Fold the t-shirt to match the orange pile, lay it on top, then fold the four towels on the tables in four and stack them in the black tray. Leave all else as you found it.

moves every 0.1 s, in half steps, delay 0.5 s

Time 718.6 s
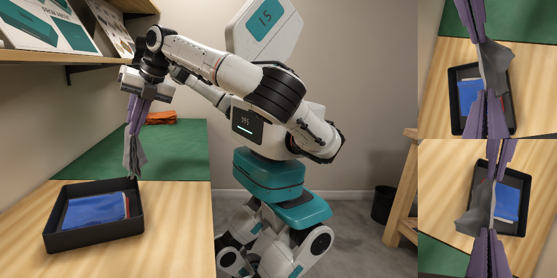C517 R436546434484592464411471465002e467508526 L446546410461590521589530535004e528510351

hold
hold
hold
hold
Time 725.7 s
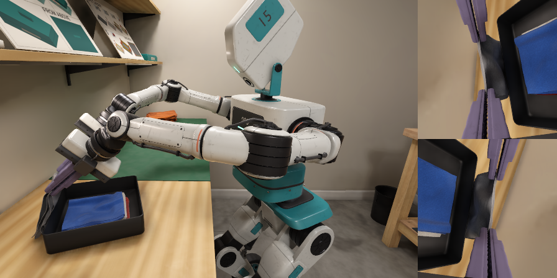C517 R394575402444566450436427476002e458526506 L403575377424565506564573524003e524533344

R540522515505500487500 L541522514505500487500
R540522515504500489500e501494510 L540520515504500489500
R541522516505500491500e502492513 L541520516503500490500
R543520517505500491500e502494513 L542520515503500490500
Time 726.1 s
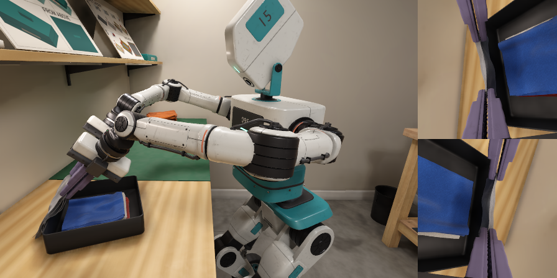C517 R401579405450572451430433474002e458526509 L411579380430571509570566526003e526533342

R543520517503500490500 L542522515503500490500
R540520515503500490500 L541522516503500490500
R536520513503500490500 L537520516505500491500
R533520511505500491500 L533520511505500491500
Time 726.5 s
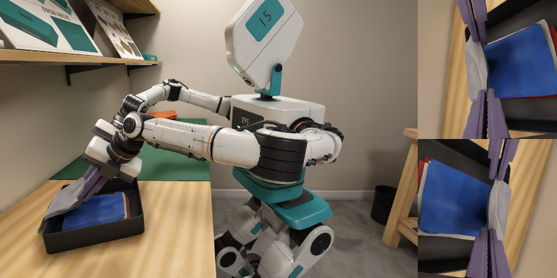C517 R410583408457577453425441471002e458525512 L419583383436576511576559528003e528533339

R526518510504500493500 L526518510502500492500e506496497
R523518508503500495500 L523516508501500494500
R520518509501500494500 L518516508503500495500
R517516507 L518518505503500495500
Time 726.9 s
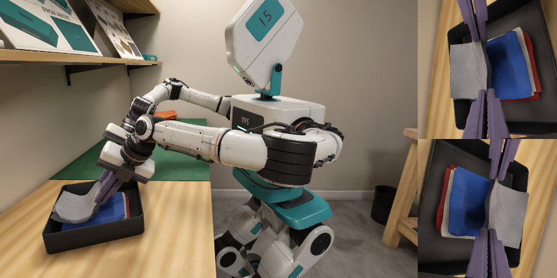C517 R419588412462581455421446470002e458525515 L428588386441580513579553530003e531533337

R515514506502500497500 L515516506501500494500
R513514505502500497500 L513512505
R510512503502500497500 L509510505502500497500
R505510503502500497500 L506510501
